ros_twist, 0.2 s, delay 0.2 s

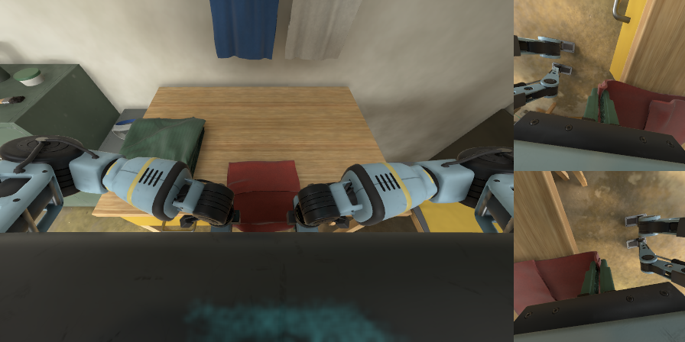R 303 -126 806, 6 0 -100, -100 0 -6, 5. L 304 91 805, 6 1 -100, 100 0 6, 6. Base. Head 0 57. Camera 156 0 1352, 54 0 -84, 0 -100 0

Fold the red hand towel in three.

right_twist: {linear: {x: -0.034, y: -0.001, z: -0.001}, angular: {x: 0.00, y: 0.00, z: 0.00}}
right_gripper: {position: 0.000}
left_twist: {linear: {x: -0.033, y: 0.000, z: 0.000}, angular: {x: 0.00, y: 0.00, z: 0.00}}
left_gripper: {position: 0.007}
cmd_vel: {linear: {x: 0.000, y: 0.000}, angular: {z: 0.00}}
head: {pan: 0.00, tilt: 0.00}
